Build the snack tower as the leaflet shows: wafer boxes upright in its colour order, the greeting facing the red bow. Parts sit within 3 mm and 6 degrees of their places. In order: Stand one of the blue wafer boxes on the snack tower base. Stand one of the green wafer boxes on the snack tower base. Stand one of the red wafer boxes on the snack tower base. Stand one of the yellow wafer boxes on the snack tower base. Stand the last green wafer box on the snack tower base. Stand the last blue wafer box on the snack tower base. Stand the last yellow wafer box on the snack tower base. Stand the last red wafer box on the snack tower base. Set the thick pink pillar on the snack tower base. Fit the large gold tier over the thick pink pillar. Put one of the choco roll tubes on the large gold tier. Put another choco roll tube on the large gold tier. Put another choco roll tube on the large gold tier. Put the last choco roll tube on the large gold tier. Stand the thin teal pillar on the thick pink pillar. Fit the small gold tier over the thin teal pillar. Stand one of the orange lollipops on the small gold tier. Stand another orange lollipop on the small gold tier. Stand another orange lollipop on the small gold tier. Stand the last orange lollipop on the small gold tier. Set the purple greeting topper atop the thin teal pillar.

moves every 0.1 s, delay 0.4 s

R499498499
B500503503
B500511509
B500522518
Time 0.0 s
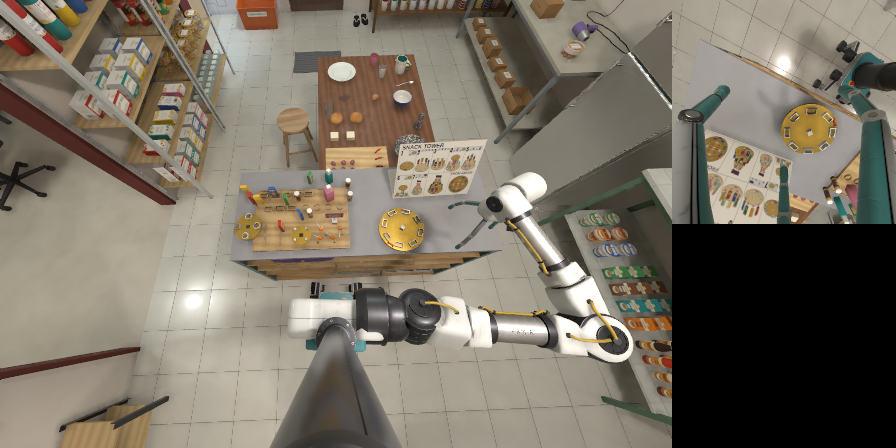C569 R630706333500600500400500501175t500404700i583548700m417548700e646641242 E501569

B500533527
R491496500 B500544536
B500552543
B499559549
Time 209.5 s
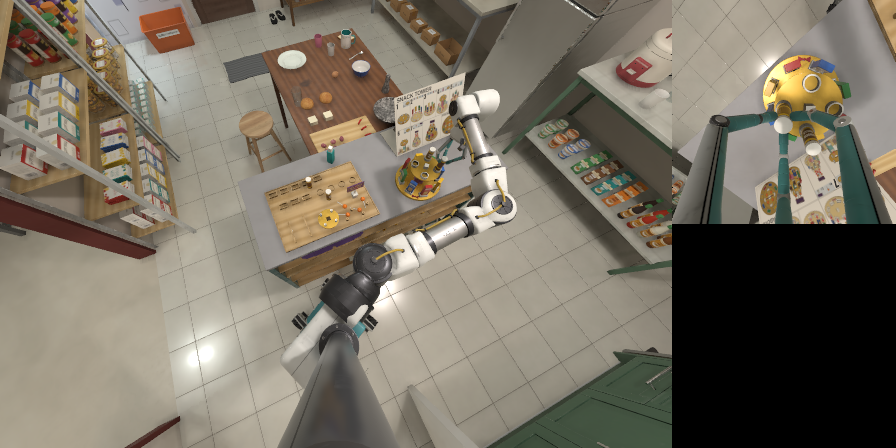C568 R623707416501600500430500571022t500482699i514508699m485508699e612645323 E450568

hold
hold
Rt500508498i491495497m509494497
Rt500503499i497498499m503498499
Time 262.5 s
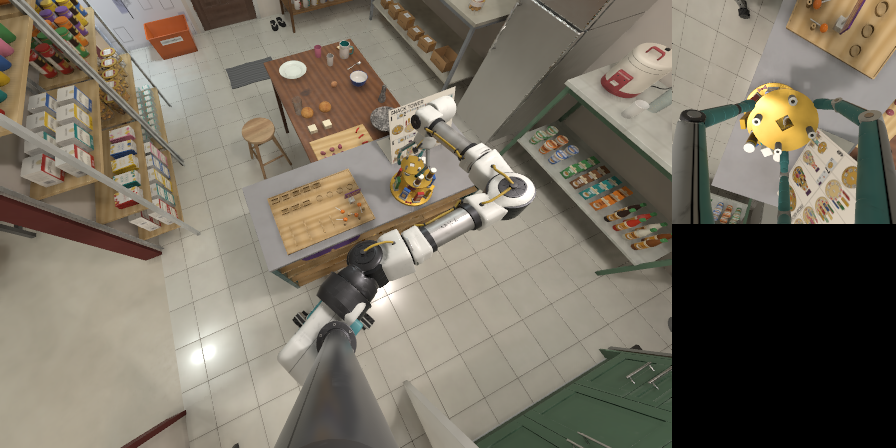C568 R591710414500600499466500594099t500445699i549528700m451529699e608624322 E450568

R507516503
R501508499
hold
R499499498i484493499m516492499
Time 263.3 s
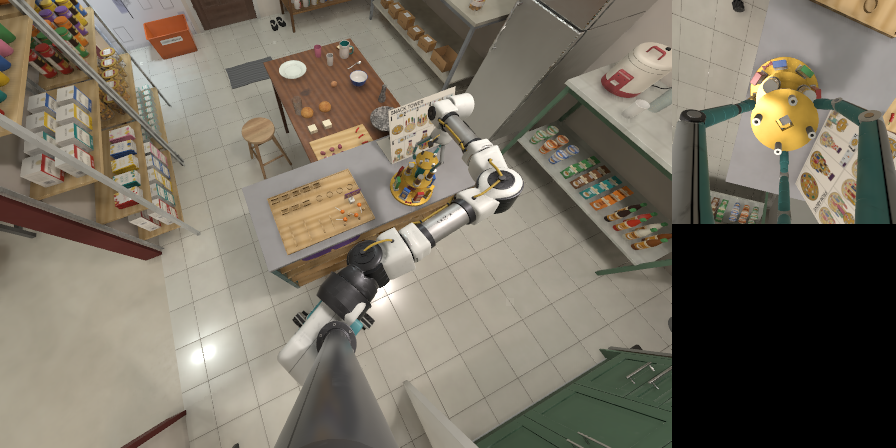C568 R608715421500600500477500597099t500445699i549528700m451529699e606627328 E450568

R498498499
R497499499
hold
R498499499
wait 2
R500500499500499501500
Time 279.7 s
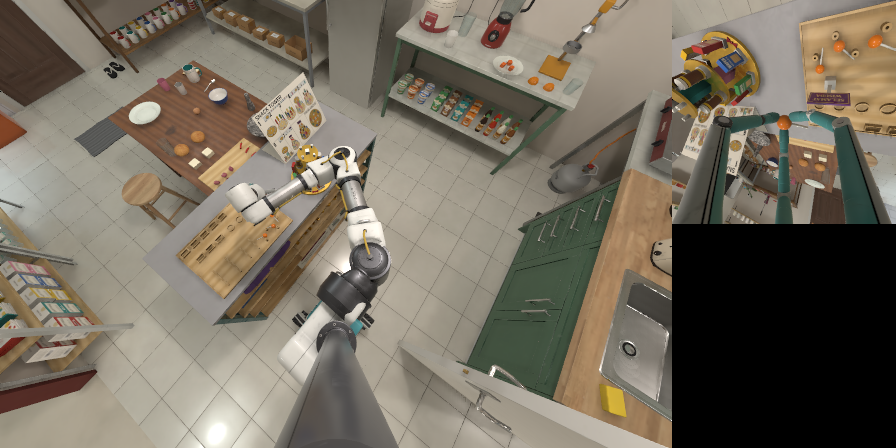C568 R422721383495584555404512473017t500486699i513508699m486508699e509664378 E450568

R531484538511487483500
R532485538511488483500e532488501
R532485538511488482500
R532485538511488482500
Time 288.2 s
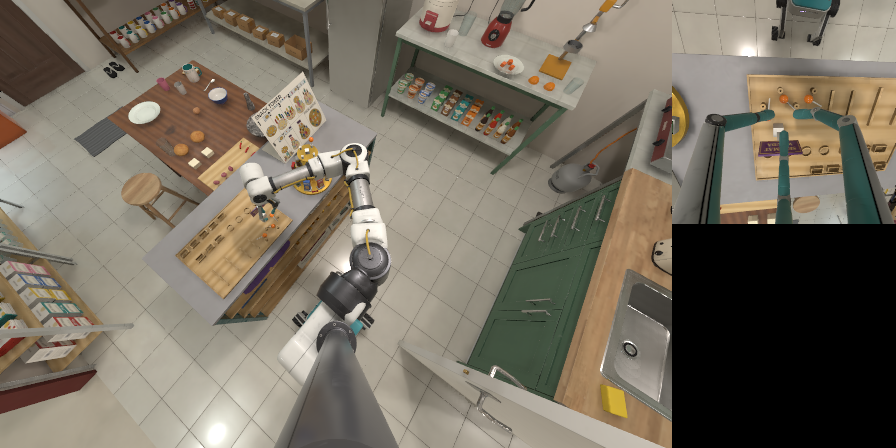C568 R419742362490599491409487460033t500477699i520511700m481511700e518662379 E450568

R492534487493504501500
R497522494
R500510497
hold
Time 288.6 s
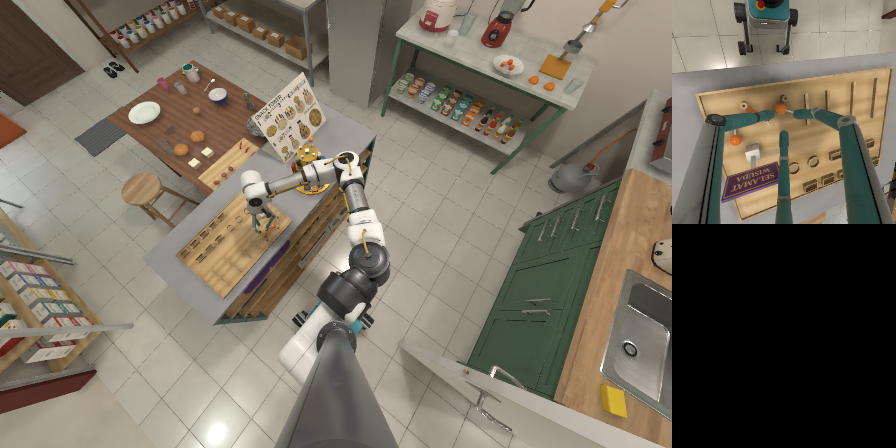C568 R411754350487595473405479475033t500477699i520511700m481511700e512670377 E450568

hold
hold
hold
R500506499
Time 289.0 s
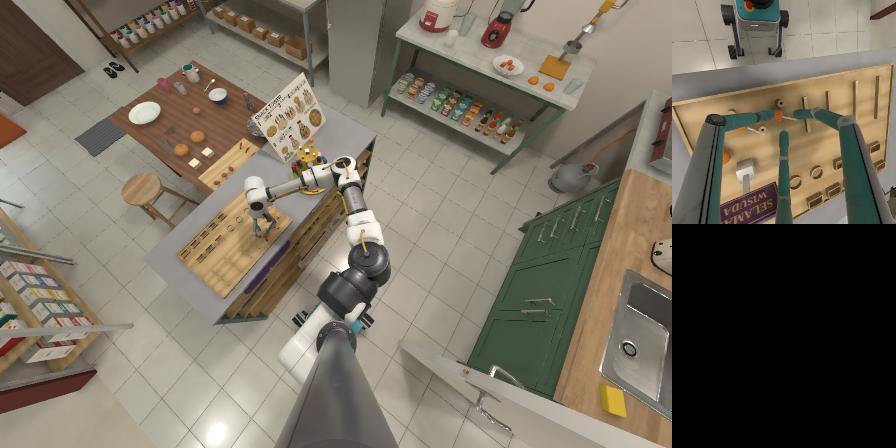C568 R410762348485594469405478478033t500477699i520511700m481511700e511675376 E450568

R500512500500499500500
R500518499
R499519499
R500519499
R500517499
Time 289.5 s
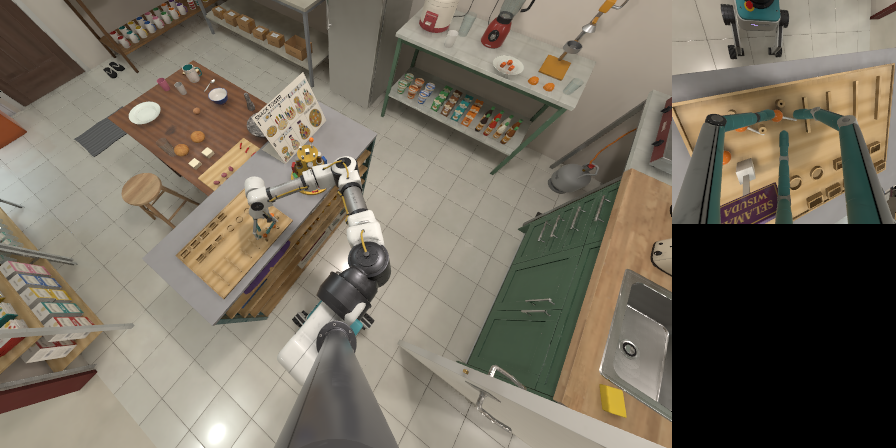C568 R410762348485594469405478478033t500477699i520511700m481511700e511676376 E450568

R500511499
hold
hold
Rt500502501i497498500m503498500
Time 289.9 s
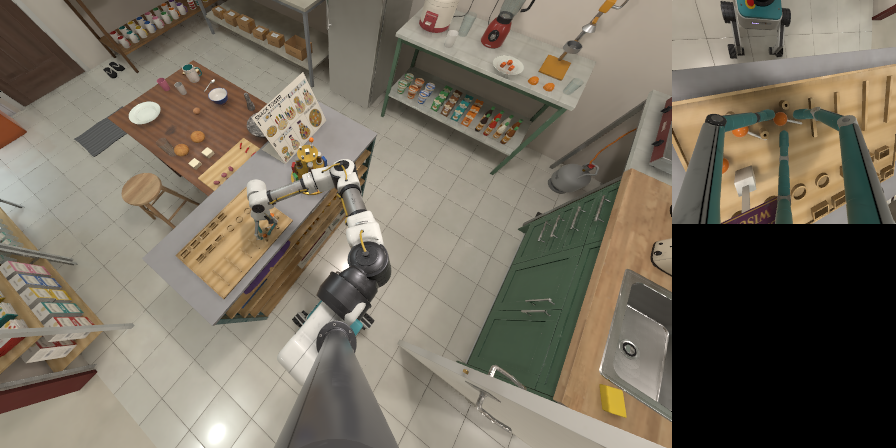C568 R410768348486594468405478477033t500477699i520511700m481511700e510679375 E450568

Rt500504501i495497500m505497500
Rm505497500
Rt500506500i495497500m505497500
Rt500507500i495497500m505497500
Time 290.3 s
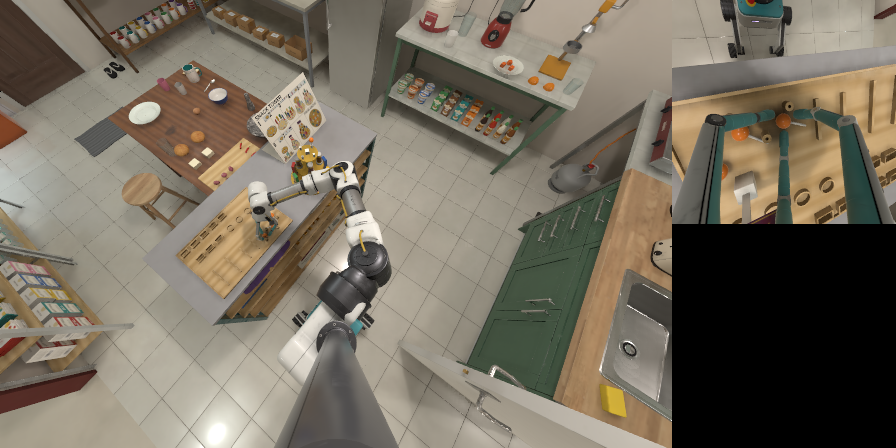C568 R410771348486594469405478477032t500477699i520511700m481511700e509680374 E450568

Ri499500500m501499500
Rt500503498i496498498m504498498
R500500498t500507497i490495496m510495496
Rt500511496i485491494m515491494
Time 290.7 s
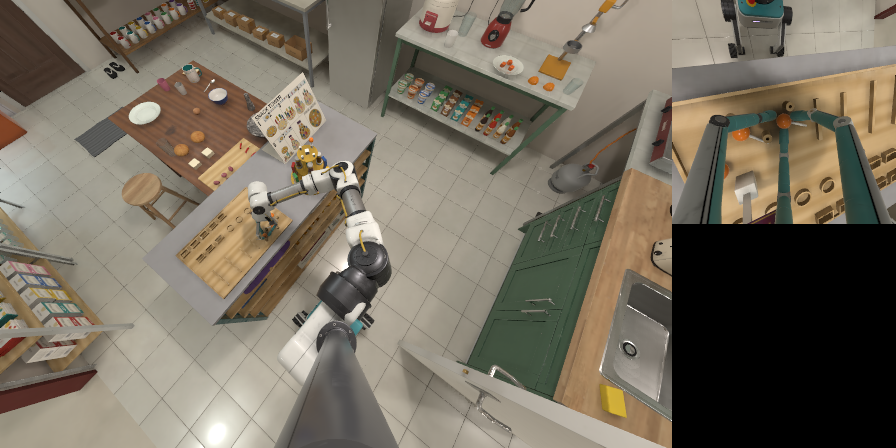C568 R410771348486594469405478477022t500480700i515509700m486508700e509680374 E450568

Rt500510497i487493495m514492495
Rt500509497i488494496m512494495
Rt500508498i489495497m511494496
hold
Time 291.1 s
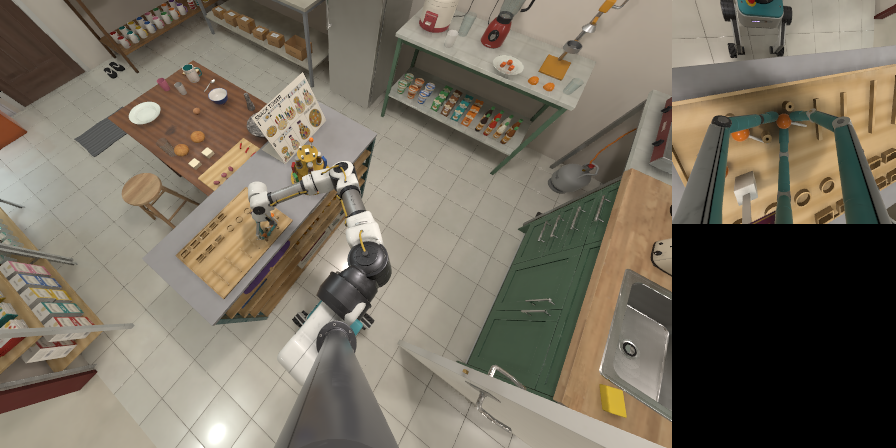C568 R410772348486594469405478477018t500484699i514508699m487507700e509680374 E450568

hold
R501488499501499500500
R501475501502499499500
R505459508505497499500
R509451517509495498500e507471509
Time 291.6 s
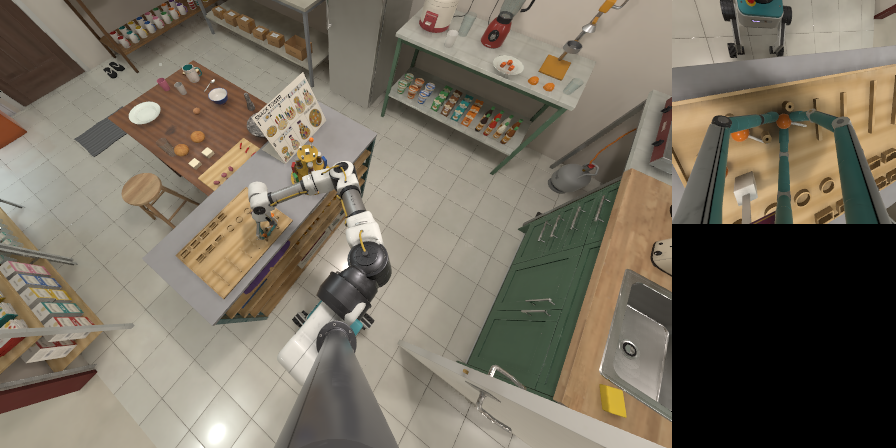C568 R410772348485594469405478477018t500484699i513508700m487507699e509680374 E450568

R514450526513492498500e508469509
R518454533517490497500i488493496m512494496e508469508
R520461536518488496500e508474506
R521466537519488495500e508476505
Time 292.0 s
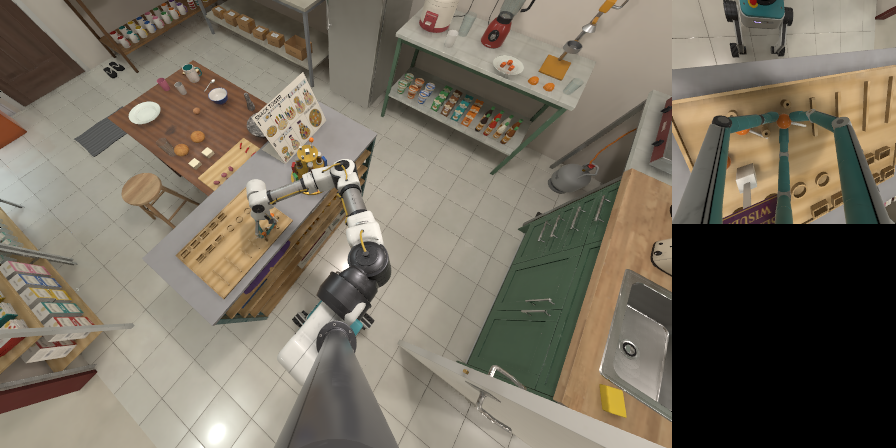C568 R411765349486595470405479475018t500484699i513508700m487507700e510677375 E450568

R521470538519488494500
R520471537519488493500
R520472538519488493500
R520472538519488492500
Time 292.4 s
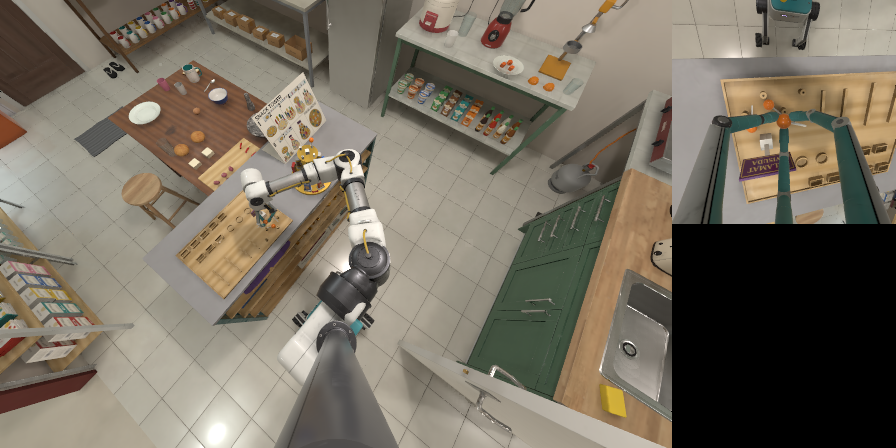C568 R416750361491599486408486462018t500484699i513508700m487507700e514667378 E450568

R521473538519488492500
R521473538518488491500
R521473538518489490500i488495496
R521473538518489490500e506486501
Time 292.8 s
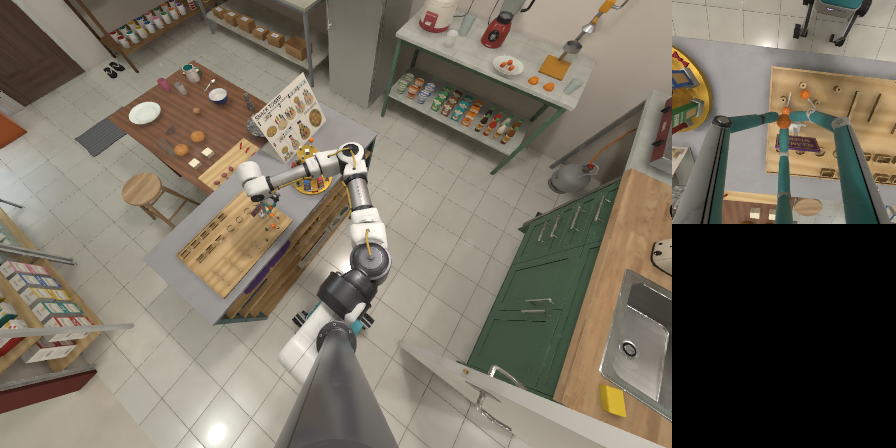C568 R423741375498600507414502449018t500484699i513508700m487507700e516660379 E450568

R520473537518489489500e507485501
R520474537518489489500
R521474538517490488500
R521474539517490488500
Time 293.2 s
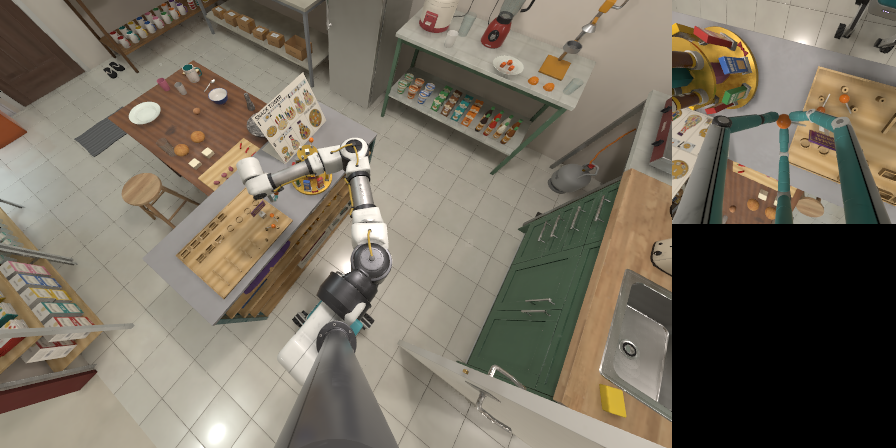C568 R431732390505596528423521439018t500484699i513508700m487507700e518656380 E450568

R521474538517490487500
R521475538517490487500
R521475538517491486500
R521475539517492485500e510493501
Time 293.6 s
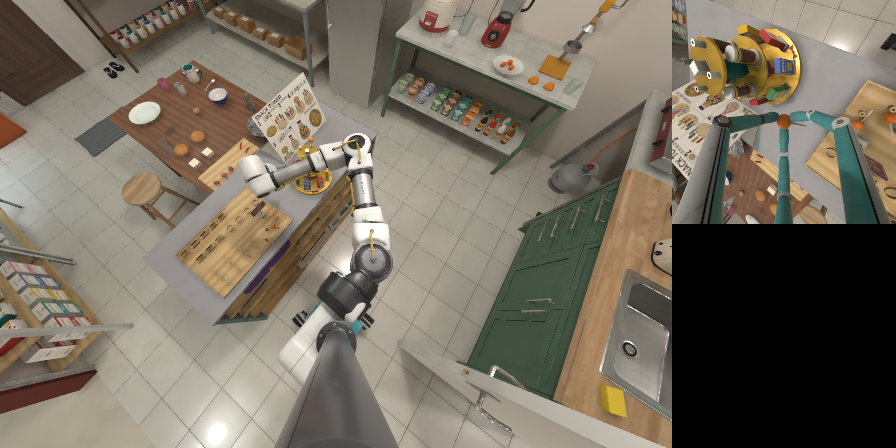C568 R438723405512587547435543437018t500485699i513508700m487508700e520651380 E450568

R521475539516492485500e510492500
R520476538516493485500
R520478537516493485500
R520482535515494485500
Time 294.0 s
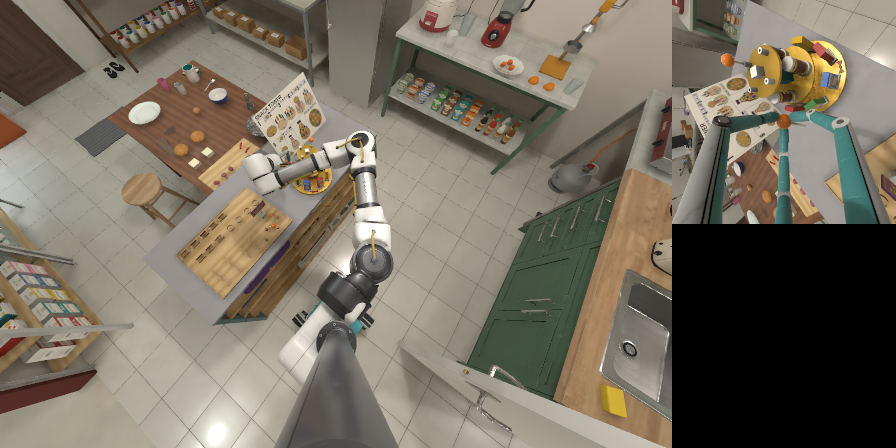C568 R445714420517574565451563440018t500485699i513508700m487508700e524649380 E450568

R516490529512495488500
R511497520509497492500
R506501510505498495500
hold
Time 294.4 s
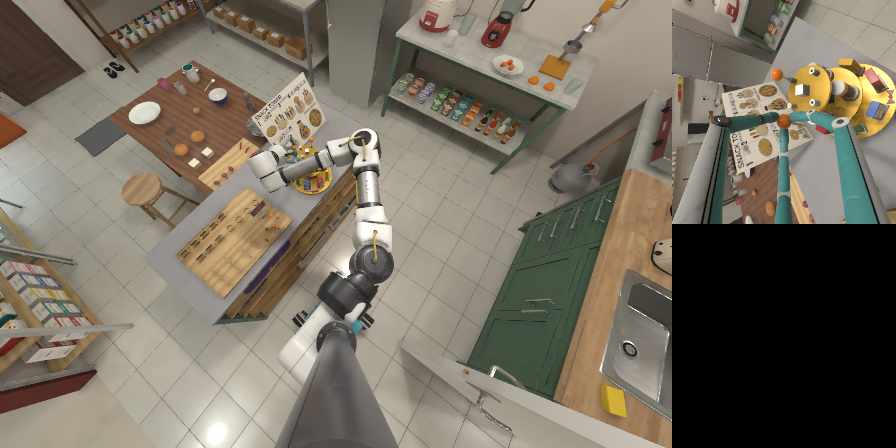C568 R452706432522560577466579448018t500485699i513508700m487508700e526647380 E450568

hold
Rt500507498i489493496m512495496
hold
hold
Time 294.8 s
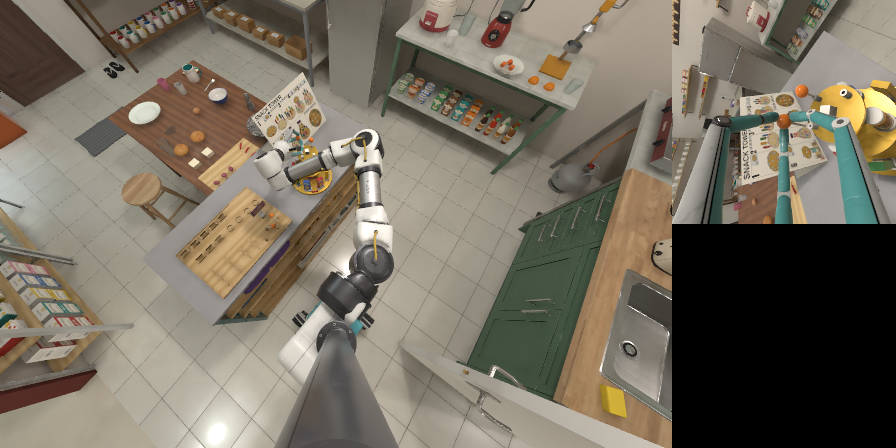C568 R457702443525546585480589458018t500485699i513508700m487508700e528647380 E450568

R500502497499500500500
R500505497497501500500
R500506497
R500506498i488494495
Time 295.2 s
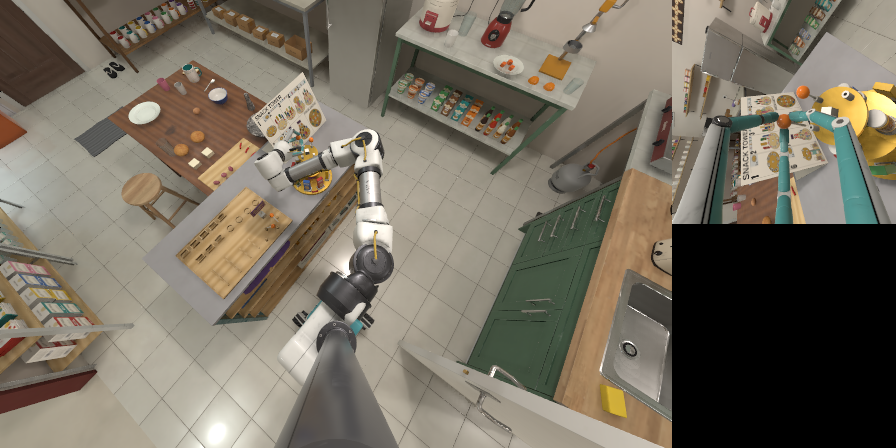C568 R457702443525545586481589459018t500485699i513508700m487508700e528648380 E450568

R500505498
R500504498
R500502498
hold
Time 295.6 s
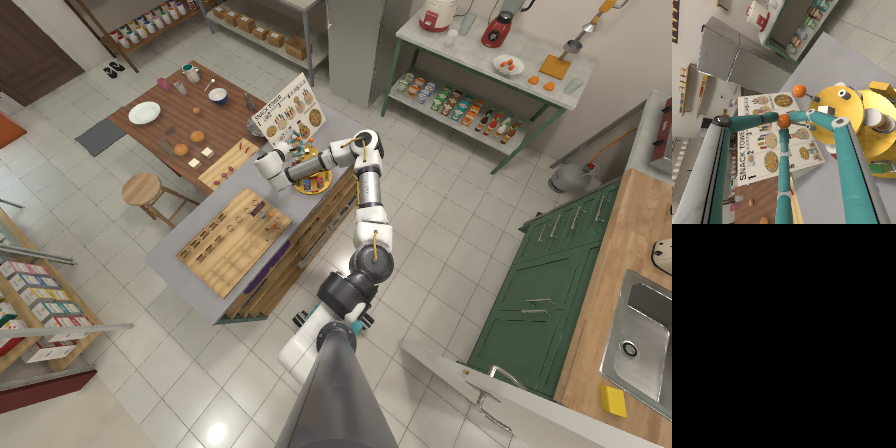C568 R457704443525547585481588457018t500485699i513508700m487508700e527648380 E450568

hold
hold
R500501499500500499500
R500505499499500498500
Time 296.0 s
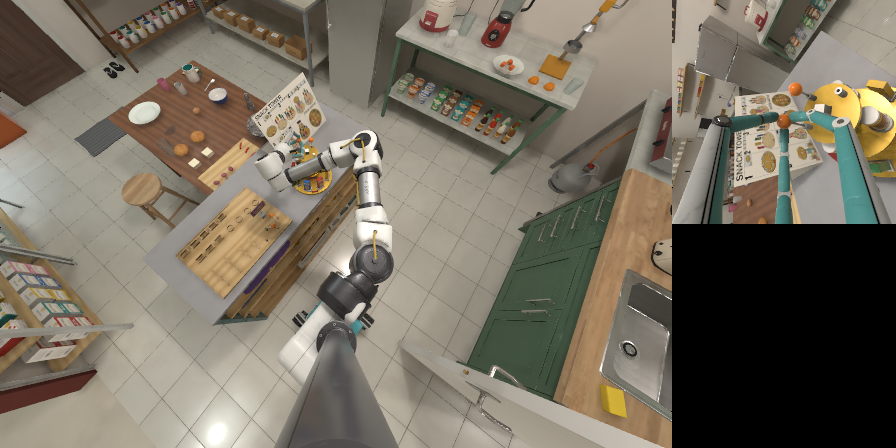C568 R457706443526547584481588457018t500485699i513508699m487508700e527649380 E450568

R499507500
R499507500498500497500
R500505499
hold
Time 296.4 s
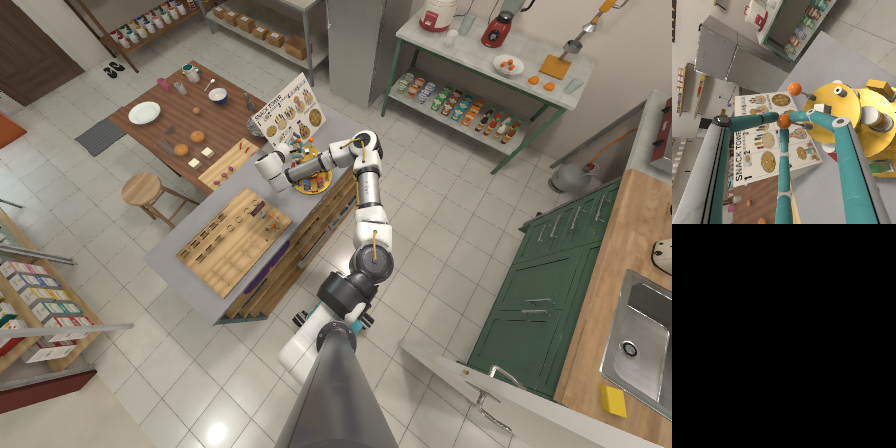C568 R457707443526547584481588456018t500485699i513508699m487508700e527649380 E450568

R500500498
hold
hold
Rt500506498i488495496
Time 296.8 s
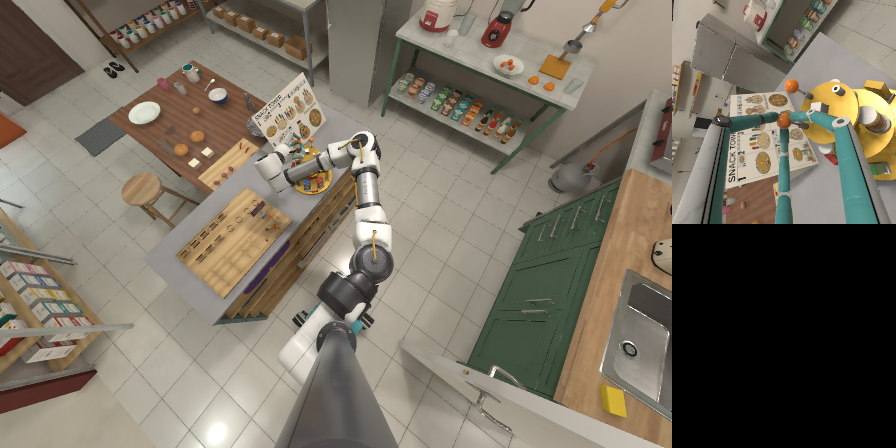C568 R457710443527548583483588455018t500485699i513508699m487508700e525650380 E450568

Rt500503499i494498498m506497498
Rt500499500i501500500m499500500
Ri501500500m499501500
Rt500498500i501501500m499501500
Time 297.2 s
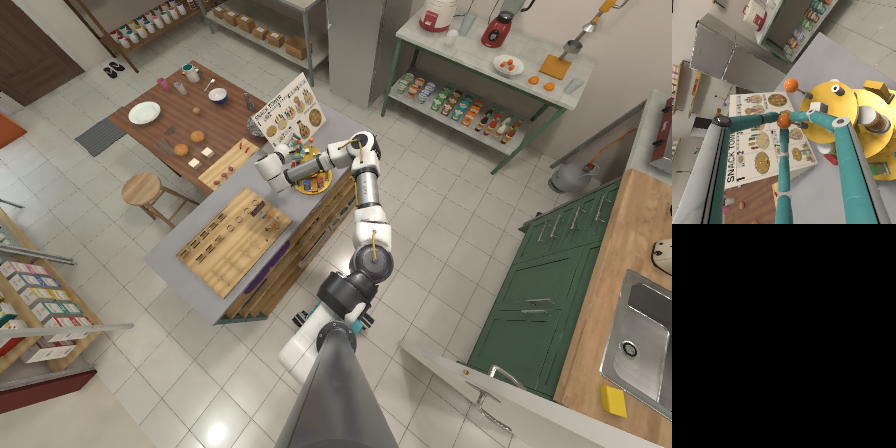C568 R457710443527548583484588455018t500485699i513508699m487508700e525650380 E450568

Rt500498500i502501500m499501500
Rt500497500i503502500m498502500
Rm496502500
hold
Rt500499500
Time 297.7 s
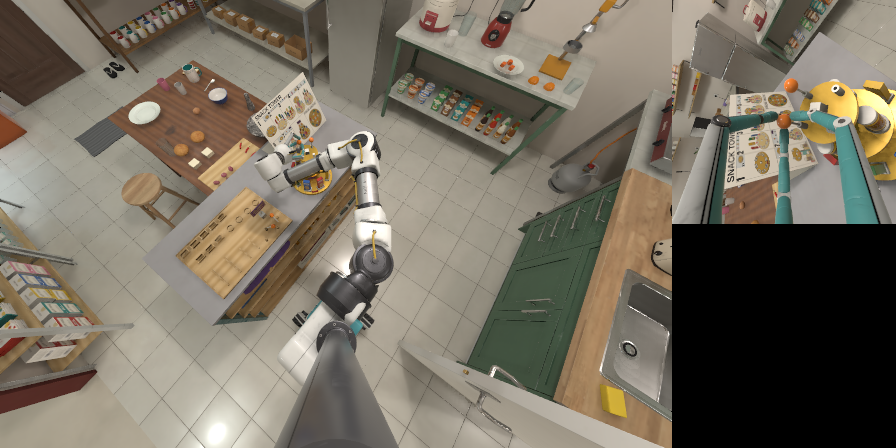C568 R457710443527548583484588455021t500483699i515509700m486509700e525650380 E450568

hold
hold
R497492489e499496500
R494488478500500501500t500498500i502501500m499500500e498494501
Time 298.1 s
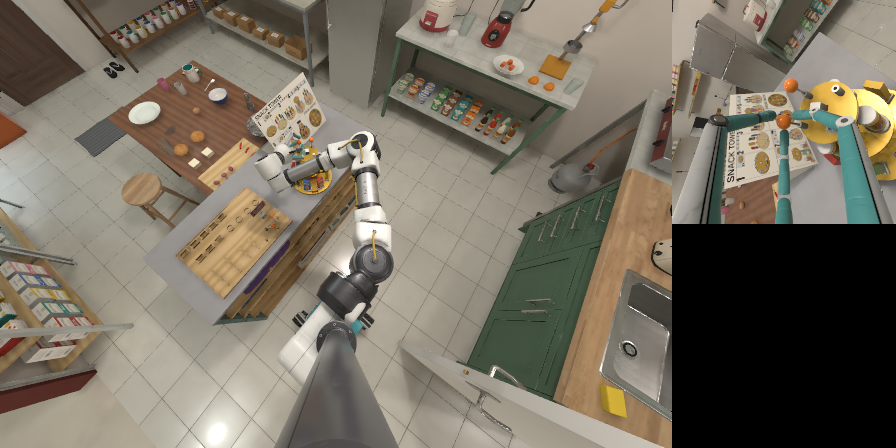C568 R457710443527548583484588455029t500480699i518511700m482511700e525650380 E450568

R489488467498500505500e499495501
R485494461494500510500e502497501
R483505457491501515500e504501501
R481514455489502518500e503504501
R481520453488503519500
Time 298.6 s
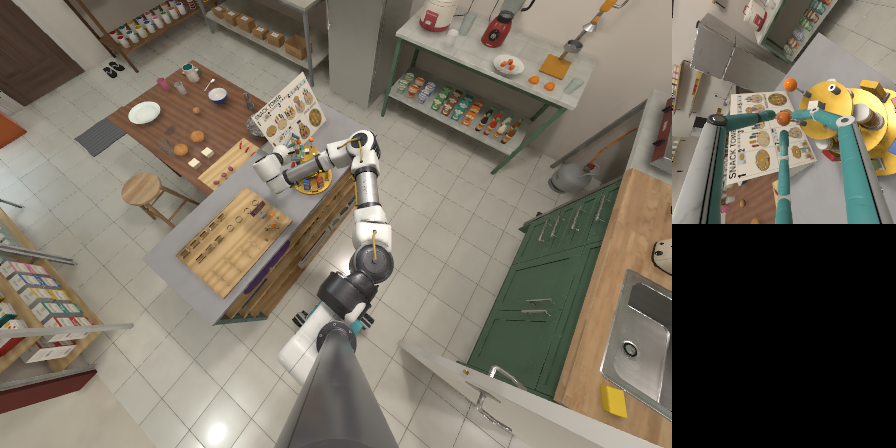C568 R456708439527549583483587454031t500478700i519511700m481511700e525649380 E450568

R480522452487503519500
R481524452487503519500
R481524453486503519500
R481525453486503519500
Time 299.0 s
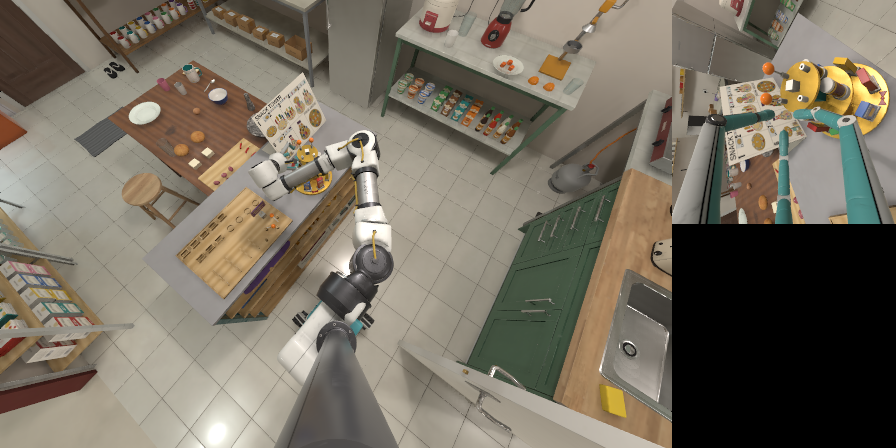C568 R449711425518560578468578446032t500477700i520512700m481511700e525649380 E450568

R481525453486504518500
R481525453486504518500e505512499
R481525453485504518500e506511499
R481525453485504518500
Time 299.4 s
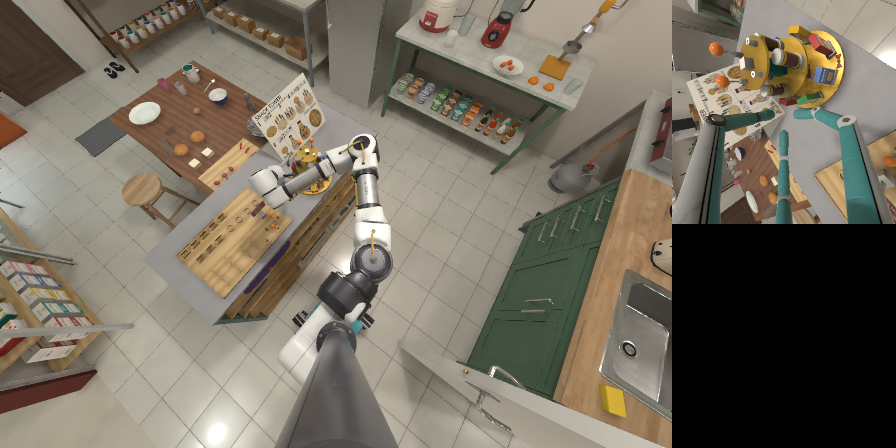C568 R442721409506574567451560437033t500477700i520512700m481511700e525652380 E450568

R481526453484504518500
R481526454484504517500
R481527454484504517500
R481530454484504516500
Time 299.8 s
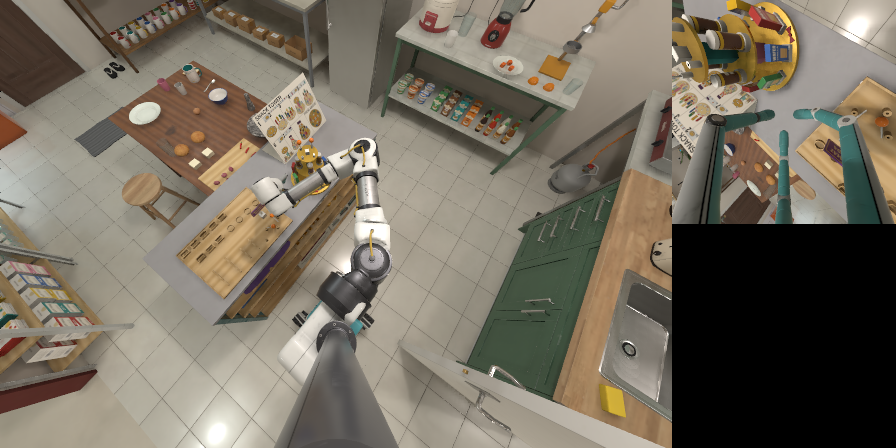C568 R435730393492584554437538432033t500477700i520512700m481511700e526657380 E450568

R481535454484505516500
R483540459485504514500e506525495
R486545464487503512500e506524495
R491542475491502508500
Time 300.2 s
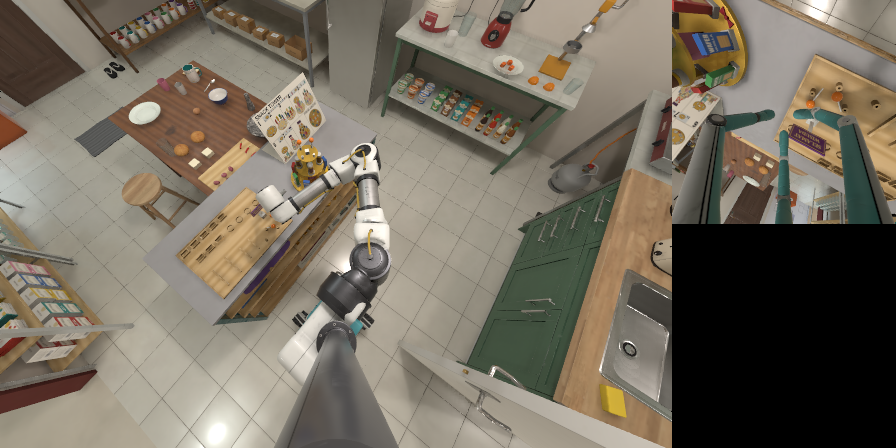C568 R427740377477589539429512431033t500477700i520512700m481511700e528662380 E450568

R495535485495501505500
R498521493
hold
hold
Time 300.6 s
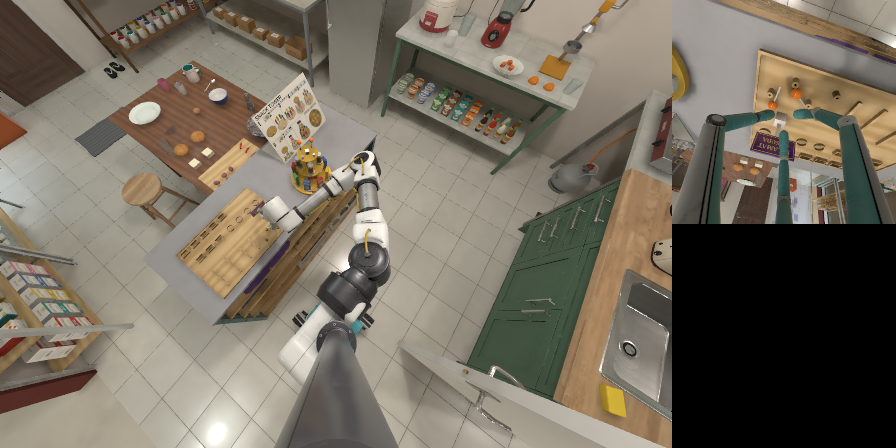C568 R421754363465590525425489434033t500477700i520512700m481511700e529671378 E450568

hold
R500506499
R500512499500499500500
R500518499
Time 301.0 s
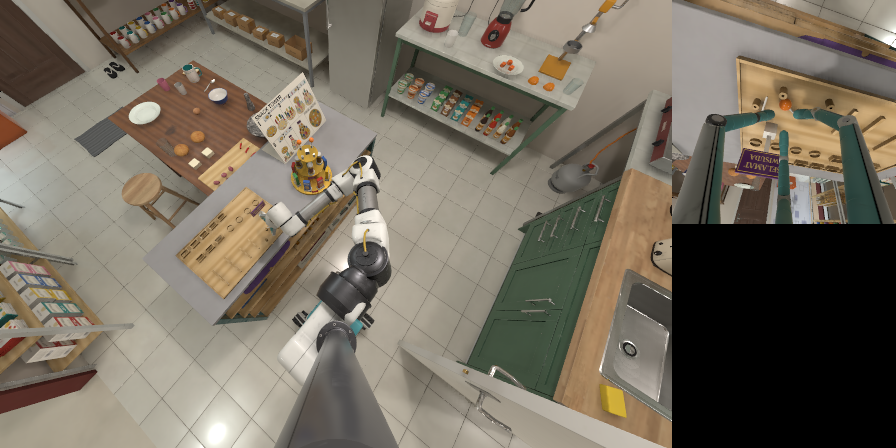C568 R420761360463590523425485435033t500477700i520512700m481511700e529676377 E450568

R500519499
R500519498
R500516498
R501511499
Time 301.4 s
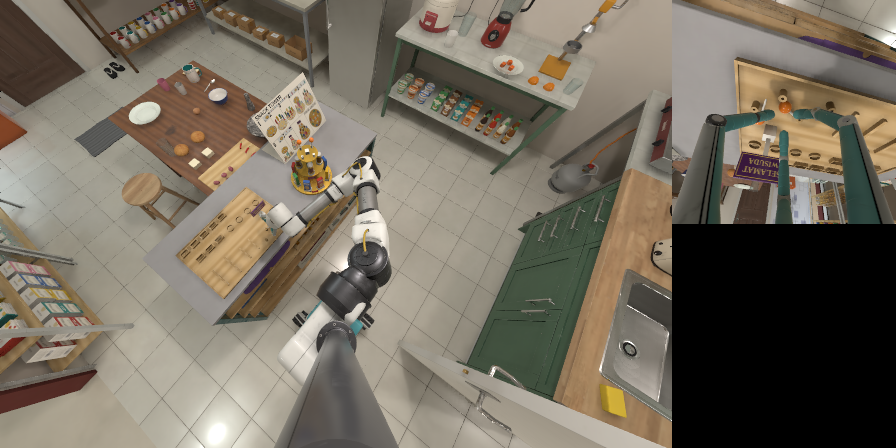C568 R420764360462590522426485435033t500477700i520512700m481511700e529676377 E450568

R501505499
hold
Rt500503500i498498500m504498499
Rt500505500i496497500m506497499
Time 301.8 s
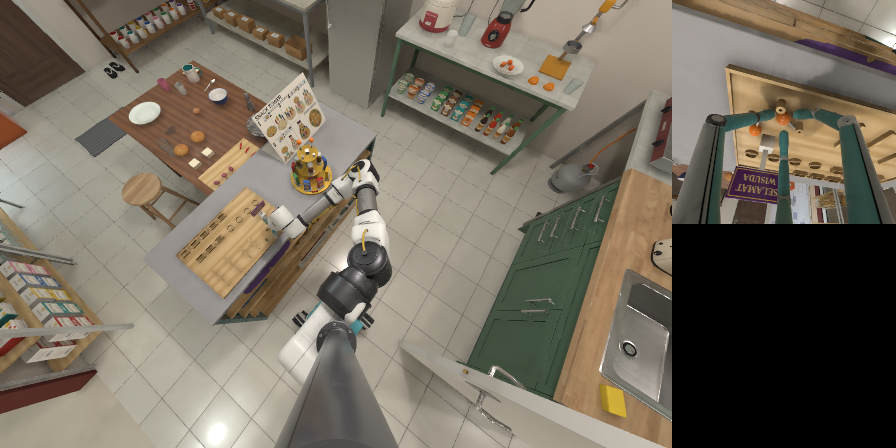C568 R420770360462590522426485435033t500477700i520512700m481511700e528680376 E450568

Rt500505500
Rt500505500i496497500m504498500
Rt500505500i496497500m499500500
Rt500501500
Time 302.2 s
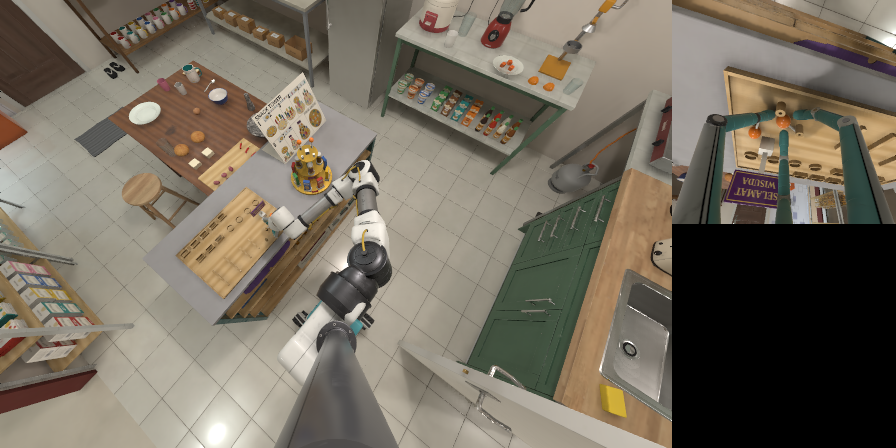C568 R420771360462590522426485434029t500479700i518512699m483510700e528680376 E450568

Rt500503499i497498499m505497499
Rt500508497i492495497m511494497
Ri491494496
hold
